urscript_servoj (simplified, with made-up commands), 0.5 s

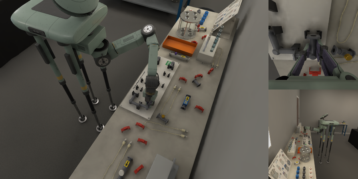R joints -46 110 94 119 75 77 -158, 636 -104 59, 0 0 -100, 100 -5 0, 19. Torso joints 617. Base. Camera 805 -709 1080, -25 53 -81, 91 41 -1
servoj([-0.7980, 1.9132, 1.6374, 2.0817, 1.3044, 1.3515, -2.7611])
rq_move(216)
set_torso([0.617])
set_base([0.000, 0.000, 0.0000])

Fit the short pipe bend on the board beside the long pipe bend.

servoj([-0.7920, 1.8960, 1.6631, 2.0865, 1.3325, 1.3357, -2.7693])
rq_move(252)
